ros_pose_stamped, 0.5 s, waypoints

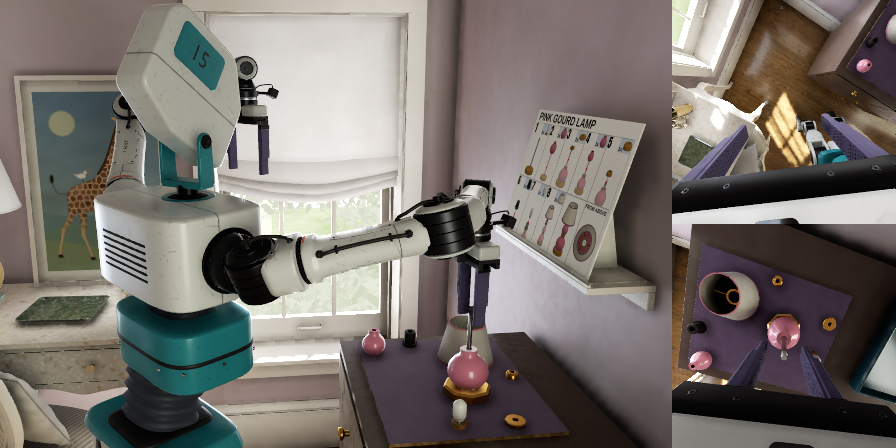R 520 -352 1045, 0 0 -100, -48 -88 0, 58. L 438 313 1296, 0 0 -100, 0 -100 0, 128. Base. Camera -514 -1009 1544, 67 70 -25, 72 -70 0
right_pose: {position: {x: 0.5202, y: -0.3519, z: 1.0452}, orientation: {x: 0.969, y: -0.248, z: 0.000, w: 0.002}}
right_gripper: {position: 0.0578}
left_pose: {position: {x: 0.4379, y: 0.3134, z: 1.2956}, orientation: {x: -1.000, y: 0.000, z: 0.001, w: 0.000}}
left_gripper: {position: 0.1280}
base: {forward: 0.0000, left: 0.0000, turn_left: 0.000}

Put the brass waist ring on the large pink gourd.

right_pose: {position: {x: 0.5130, y: -0.3792, z: 1.1049}, orientation: {x: 0.949, y: -0.315, z: 0.002, w: 0.001}}
right_gripper: {position: 0.0618}
left_pose: {position: {x: 0.4376, y: 0.3136, z: 1.2956}, orientation: {x: -1.000, y: 0.000, z: 0.000, w: 0.000}}
base: {forward: 0.0000, left: 0.0001, turn_left: 0.000}
